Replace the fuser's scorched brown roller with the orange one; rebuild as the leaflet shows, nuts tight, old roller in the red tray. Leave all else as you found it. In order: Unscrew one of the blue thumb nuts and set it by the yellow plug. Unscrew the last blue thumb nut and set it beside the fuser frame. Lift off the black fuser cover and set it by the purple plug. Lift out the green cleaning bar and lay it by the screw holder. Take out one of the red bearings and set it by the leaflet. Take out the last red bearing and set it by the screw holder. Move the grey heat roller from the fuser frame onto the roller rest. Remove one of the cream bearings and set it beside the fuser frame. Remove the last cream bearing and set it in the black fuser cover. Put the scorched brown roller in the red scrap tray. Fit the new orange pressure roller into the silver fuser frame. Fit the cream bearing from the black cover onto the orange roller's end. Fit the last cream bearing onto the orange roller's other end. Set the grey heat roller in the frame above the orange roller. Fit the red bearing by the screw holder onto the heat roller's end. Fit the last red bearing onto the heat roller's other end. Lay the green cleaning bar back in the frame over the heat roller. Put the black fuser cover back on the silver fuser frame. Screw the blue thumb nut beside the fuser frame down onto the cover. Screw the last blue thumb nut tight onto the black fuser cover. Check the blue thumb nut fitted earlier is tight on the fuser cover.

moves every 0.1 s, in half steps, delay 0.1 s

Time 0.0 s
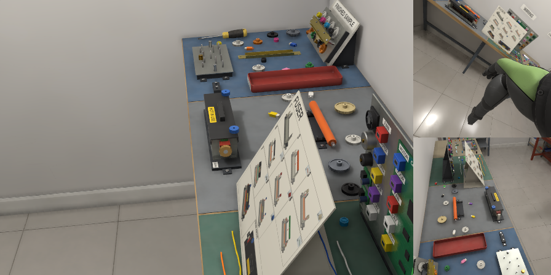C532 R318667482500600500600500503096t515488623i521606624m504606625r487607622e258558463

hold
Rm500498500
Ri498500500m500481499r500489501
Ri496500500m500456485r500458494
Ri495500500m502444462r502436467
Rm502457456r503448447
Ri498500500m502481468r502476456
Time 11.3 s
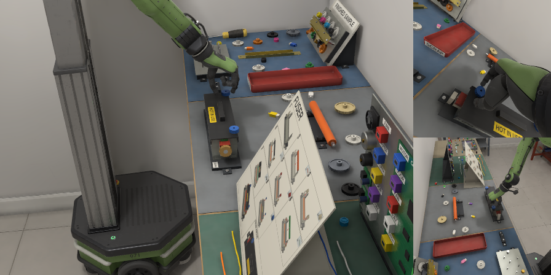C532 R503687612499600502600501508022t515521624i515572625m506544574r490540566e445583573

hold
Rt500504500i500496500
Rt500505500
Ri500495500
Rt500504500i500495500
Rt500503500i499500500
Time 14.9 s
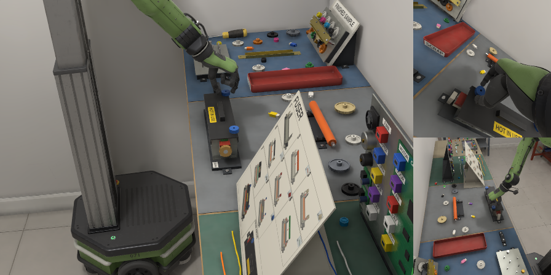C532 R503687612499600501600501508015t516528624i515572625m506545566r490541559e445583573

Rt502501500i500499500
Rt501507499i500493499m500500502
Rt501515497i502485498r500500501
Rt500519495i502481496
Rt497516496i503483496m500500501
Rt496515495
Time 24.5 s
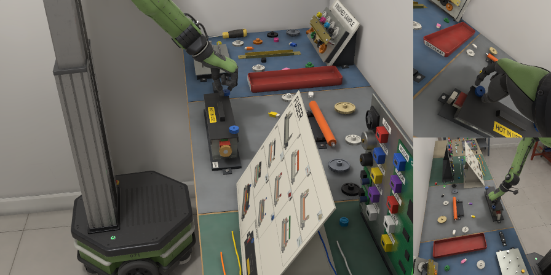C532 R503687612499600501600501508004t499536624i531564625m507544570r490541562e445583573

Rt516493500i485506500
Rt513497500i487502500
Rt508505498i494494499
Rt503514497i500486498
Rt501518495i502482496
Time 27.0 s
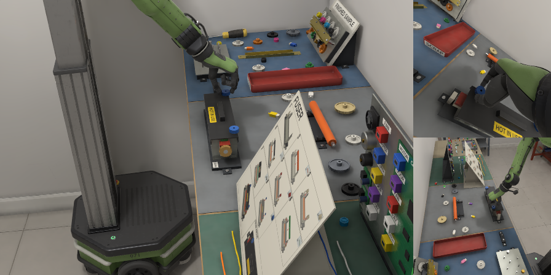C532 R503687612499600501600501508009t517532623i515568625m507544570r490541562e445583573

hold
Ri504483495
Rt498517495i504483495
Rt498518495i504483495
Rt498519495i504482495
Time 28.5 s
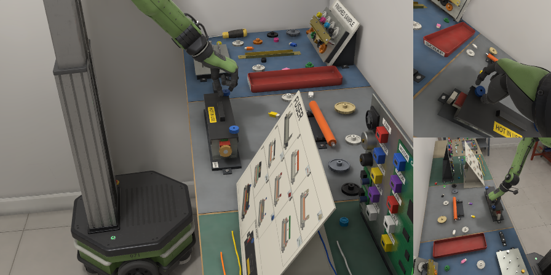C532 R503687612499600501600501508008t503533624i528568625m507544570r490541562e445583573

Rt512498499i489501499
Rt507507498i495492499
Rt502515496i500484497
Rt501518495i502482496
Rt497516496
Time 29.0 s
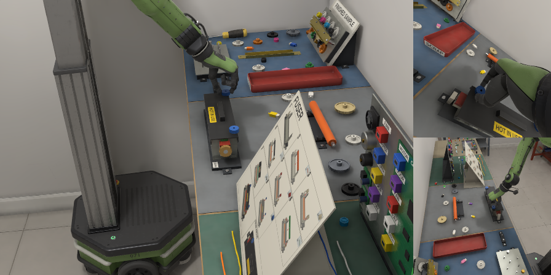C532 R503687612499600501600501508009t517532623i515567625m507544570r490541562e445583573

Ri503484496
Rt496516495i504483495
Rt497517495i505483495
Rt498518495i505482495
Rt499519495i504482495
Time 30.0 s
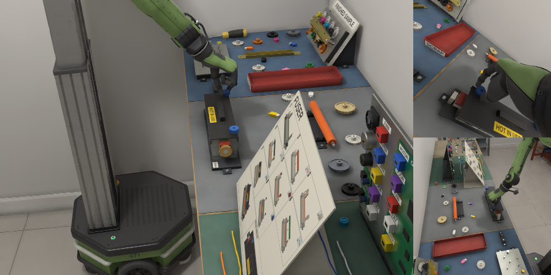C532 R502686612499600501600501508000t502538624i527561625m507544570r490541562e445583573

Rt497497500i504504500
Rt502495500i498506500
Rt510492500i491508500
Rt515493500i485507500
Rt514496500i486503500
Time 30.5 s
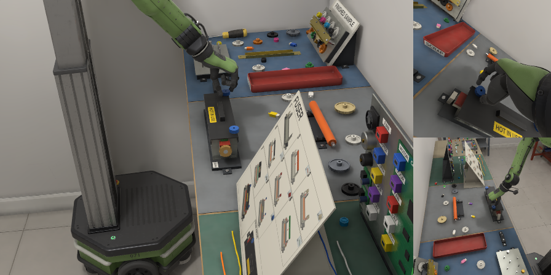C532 R503687612499600501600501508010t506532624i525569625m507544570r490541562e445583573

Rt509503499i492496499
Rt504512497i499487498
Rt501518495i502482496
Rt497516496i503483496
hold
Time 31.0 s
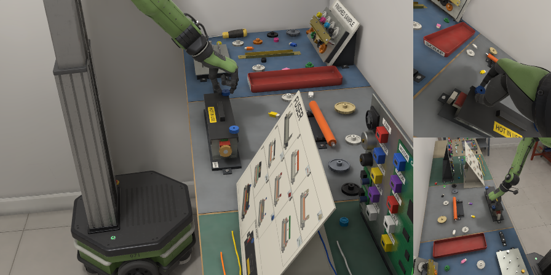C532 R502687612499600502600501508008t517533624i515567625m507544570r490541562e445583573

Rt497516495i504483495
Rt498517495i504483495
Rt498518495i504483495
Rt499519495i503482495
Rt500520495i502482494
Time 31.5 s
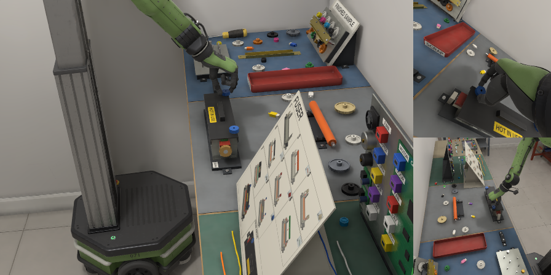C532 R502686612499600502600501508007t510533624i521566625m507544570r490541562e445583573

Rt502520496i501482495
Rt504520496
Rt497503500i504498500
Rt496500500i505501500
Rt496498500i505502500
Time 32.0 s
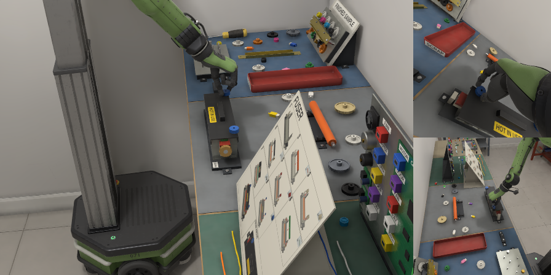C532 R502686612499600501600501508001t502537624i528562625m507544570r490541562e445583573

Rt500497500i501504500
Rt507493500i494507500
Rt514492500i487508500
Rt516494500i485506500
Rt511500499i490500499
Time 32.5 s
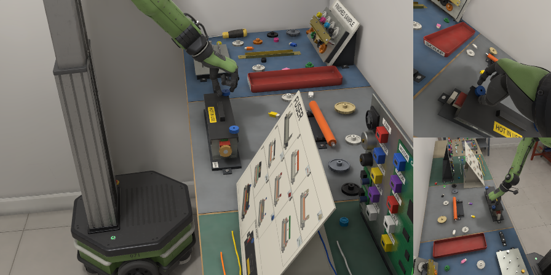C532 R502687612499600501600501508013t509530624i522570625m507544570r490541562e445583573

Rt505509497i496491498
Rt501516496i501483497
Rt500517495i502482496
Rt497516496
Ri503484495
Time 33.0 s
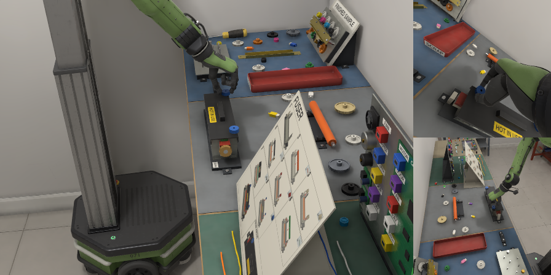C532 R503687612499600501600501508008t517533624i515567625m507544570r490541562e445583573

Rt496517495i504483495
Rt497518495i505483495
Rt498519495i505482495
Rt499520495
Ri502482495
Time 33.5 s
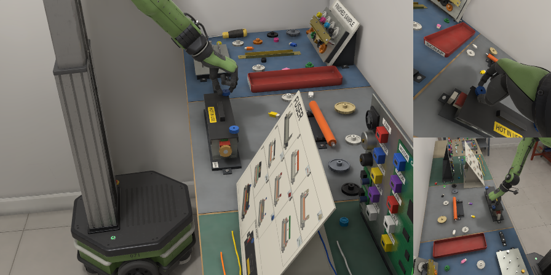C532 R502686612499600502600501508006t509534624i522565625m507544570r490541562e445583573

Rt503520496i500482495
hold
Rt496501500i503501500
Rt496498500i504504500
Rt498496500i502505500
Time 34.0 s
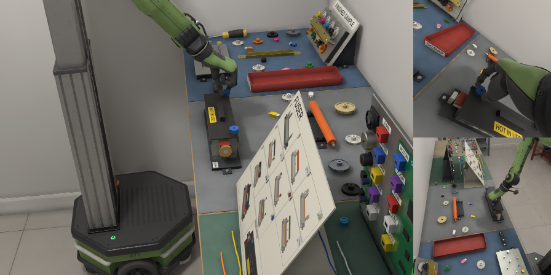C532 R502686612499600501600501508000t501538624i529561625m507544570r490541562e445583573

Rt504494500i497507500
Rt511492500i489508500
Rt516493500i485507500
Rt514497500i488502500
Rt508505499i494494499
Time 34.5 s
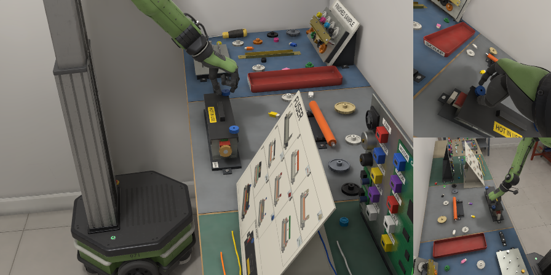C532 R502687612499600501600501508014t512529624i519571625m507544570r490541562e445583573

Rt503514497i500486498
Rt501518495i502482496
Rt497516495i503483496
Rt496516495
Ri503483495
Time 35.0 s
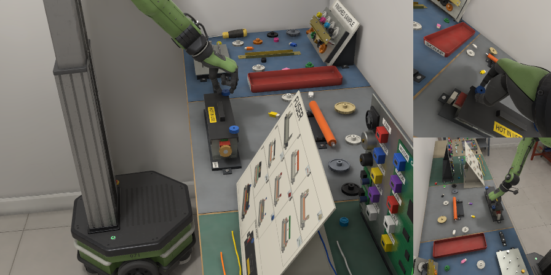C532 R502687612499600502600501508008t516533624i516567625m507544570r490541562e445583573

Rt497517495i504483495
Rt498518495
Rt498519495i504482494
Rt500520495
Rt501520496i501482495
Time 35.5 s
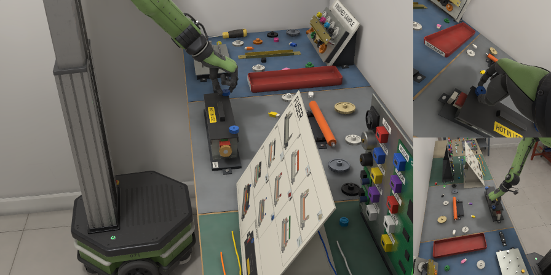C532 R502686612499600502600501508005t508534624i523565625m507544570r490541562e445583573

Rt503520496
Rt496503500i504498500
Rt495500500i505502500
Rt496497500i504503500
Rt501495500i500505500
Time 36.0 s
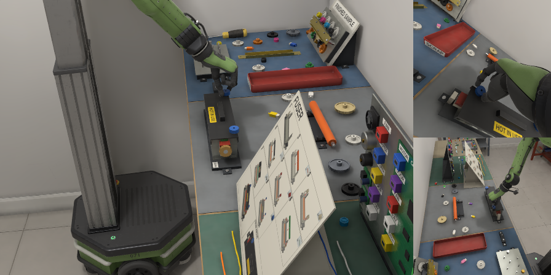C532 R502687612499600501600501508002t500537624i530563625m507544570r490541562e445583573

Rt508492500i492507500
Rt515492500i486507500
Rt515495500i485505500
Rt510502499i491498500
Rt505511497i498489498
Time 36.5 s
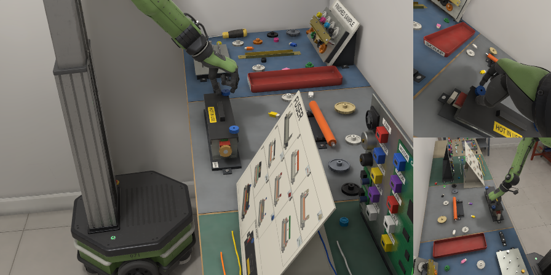C532 R502687612499600501600501508014t515529624i516571625m507544570r490541562e445583573

Rt502517495i502482496
Rt498516495i503483495
Rt497516496
Rt497516495i503483495
Rt498517495i504483495
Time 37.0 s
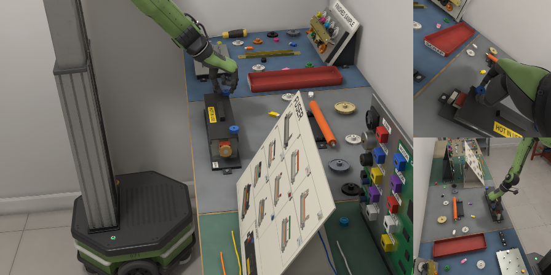C532 R502687612499600502600501508008t515533624i516567625m507544570r490541562e445583573

Rt498518495
Rt498519495i504482495
Rt499520496i503482495
Rt501520496i502482495
Rt503520496i500482495
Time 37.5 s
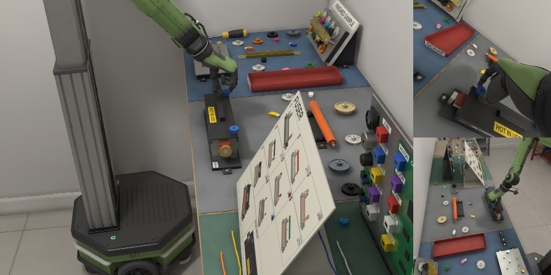C532 R502686612499600502600501508004t506535624i524564625m507544570r490541562e445583573

Rt507515497i499486496
Rt504509499i500492498
Rt498500499i503500499
Rt495498500i504503500
Rt498496500i501505500
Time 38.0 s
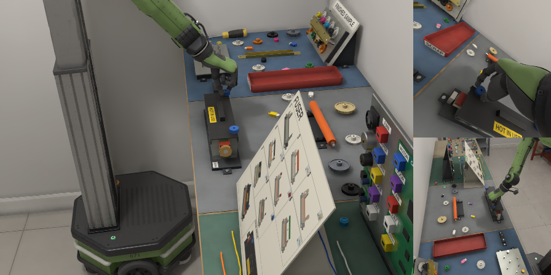C532 R502687612499600501600501508001t502537624i530561625m507544570r490541562e445583573

Rt505493500i495508500
Rt512492500i488508500
Rt514493500i486506500
Rt499501500i501499500
Rt502497500i497498500m500499503r500499502
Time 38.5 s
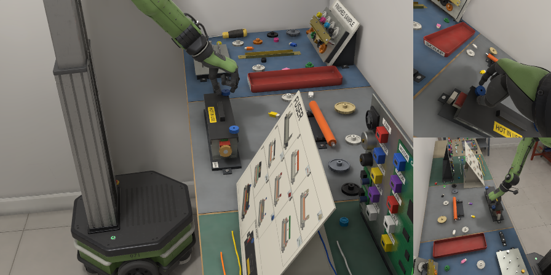C532 R502687612499600501600501508014t512529624i519571625m507544570r490541562e445583573

Rt503496500i496498500m500499504r500499504
Rt507500500i493504500
Rt504506500i496498500
Rt501505500i499496500
Rt500505500i499496500
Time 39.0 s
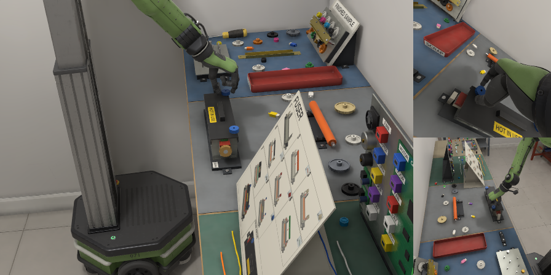C532 R503687612499600502600501508011t515530625i515570625m507543574r490540566e445583573

Rt500499500i500498500
Rt501505499i501496499
Rt501509497i501492498m500500497r500500498
Rt501513496i501489497r500500497
Rm500500497
Rt501511497m500500497r500500497
Rm500500497r500500497
Rm500500497
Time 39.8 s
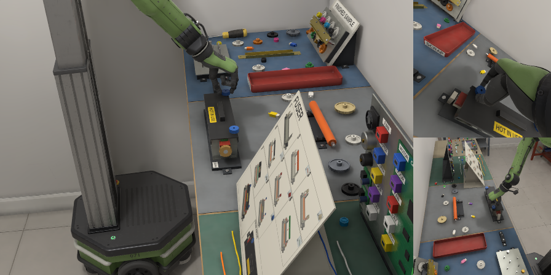C532 R502687612499600502600501508008t515533624i515568625m507543570r490540563e445583573

Rm500500497r500501497
hold
Rm500500497r500501497
hold
hold
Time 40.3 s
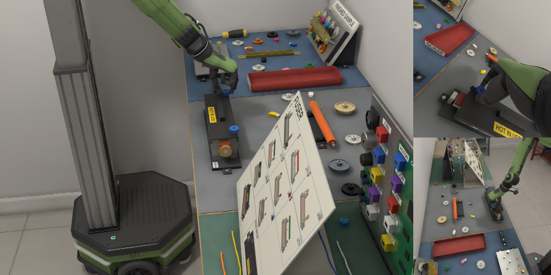C532 R502687612499600502600501508008t515532624i515567625m507544565r490542557e445583573

Rm500501498r500501498
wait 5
Rt501509498i501491498m500500501r500500501
Rt500498500i500502500m500500502r500499502
Rt500495500i500505500m500500503
Rr500499502
Rm500500502r500500502
Rm500500502r500500502
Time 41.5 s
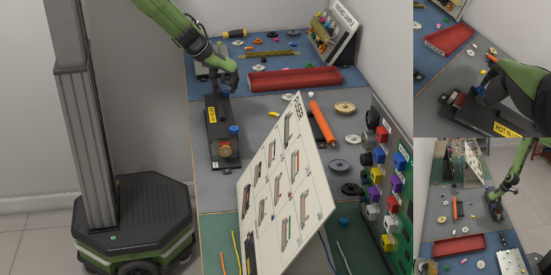C532 R503687612499600501600501508014t515529624i515571625m507544566r490542558e445583573

Rr500500502
Rt500504499i500496499m500500502
Rt501511498i501489498
Rt501516497i502484498r500500501
Rt498514497i502485497m500500501
Rt498513497i503486497
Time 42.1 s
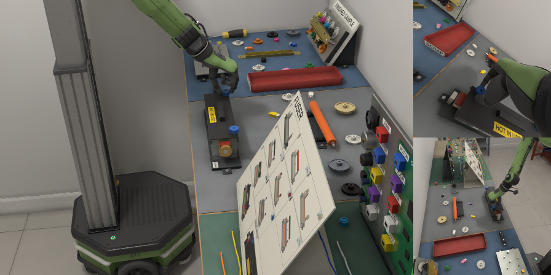C532 R503687612499600501600501508009t515532624i515568624m507544568r490542560e445583573

Rt497514496
Ri504486496
Rt497515496i504486496r500500501
Rt498516497i504485496m500500501
Rt499517497i504485496
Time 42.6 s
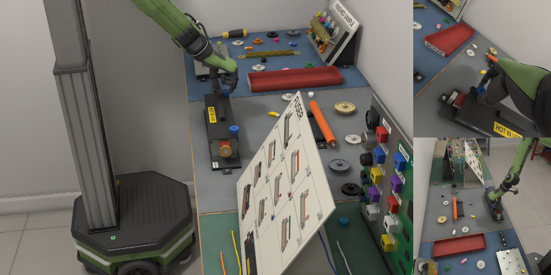C532 R502686612499600502600501508007t510533624i519566625m507544569r490542561e445583573

Rt500517497i502485496
Rt503517497i501485496
Rt498503500i503498500
Rt497499500i504501500
Rt496498500i504503500
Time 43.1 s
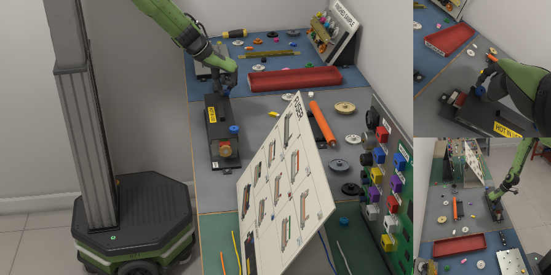C532 R502686612499600501600501508000t501538624i528561625m507544570r490542562e445583573

Rt499496500i501504500
Rt505493500i495507500
Rt512492500i488508500
Rt515493500i486506500
Rt511498500i490501500
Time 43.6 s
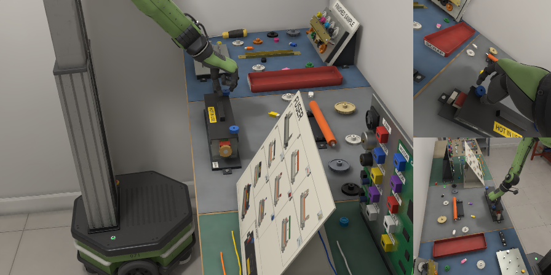C532 R502687612499600501600501508010t504532624i525569625m507544570r490542562e445583573

Rt506506499i495493499
Rt503514497i500486498
Rt501516496i501485497
Rt498514497i502486497
Ri503486496
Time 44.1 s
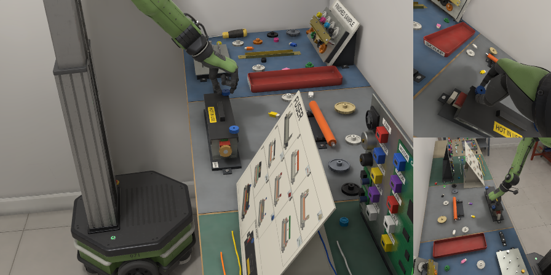C532 R502687612499600501600501508009t515532624i515567625m507544570r490542562e445583573

Rt497514496i504486496
Rt497515496i504486496
Rt497516496i504485496
Rt499517496i504485496
Rt500517497i503485496
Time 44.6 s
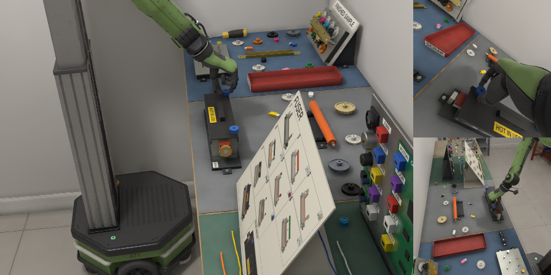C532 R502687612499600502600501508007t509533624i520566625m507544570r490542562e445583573

Rt502517497i501485496
Ri499485496
Rt496501500i503499500
Rt495498500i504502500
Rt497497500i503504500
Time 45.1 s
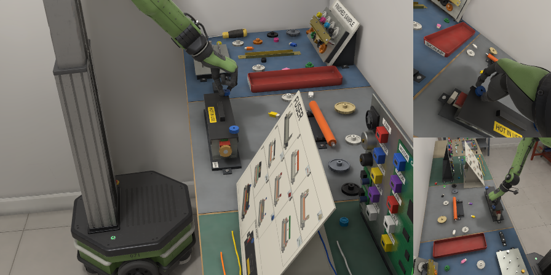C532 R502686612499600501600501508000t501538624i528562625m507544570r490542562e445583573

Rt502494500i498506500
Rt510492500i492508500
Rt514492500i486507500
Rt513496500i488503500
Rt508503499i493496499
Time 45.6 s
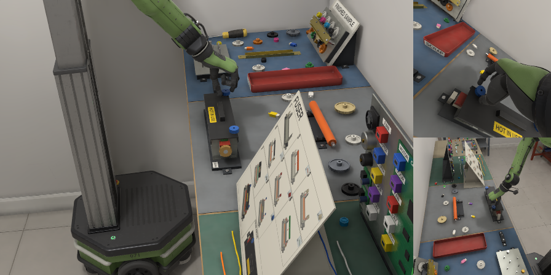C532 R502687612499600501600501508012t507530624i522571625m507544570r490542562e445583573

Rt504511498i498488498
Rt502516496i501485497
Rt498514496i502486497
hold
Rt498514496i504486496
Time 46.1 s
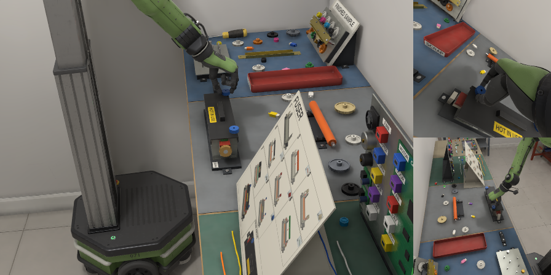C532 R502687612499600502600501508008t514532624i515567625m507544570r490542562e445583573

Rt498515496
Rt498516496i505486496
Rt498516497i504485496
Rt499517497i503485496
Rt501517497i501485496
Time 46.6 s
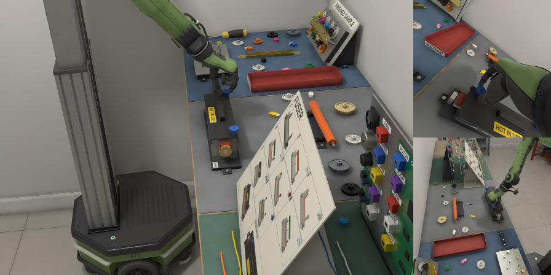C532 R502687612499600502600501508006t507534624i522566625m507544570r490542562e445583573

Rt503517497i500485496
Rt497502500i503498500
Rt496499500i504501500
Rt496497500i503503500
Rt500495500i500505500
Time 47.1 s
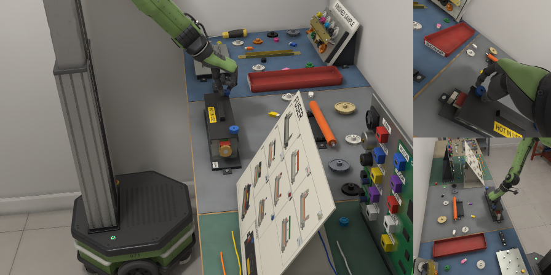C532 R502686612499600501600501508001t500537624i529562625m507544570r490542562e445583573

Rt507493500i494507500
Rt513492500i488508500
Rt514494500i486506500
Rt510500500i491500500
Rt505508498i496491499
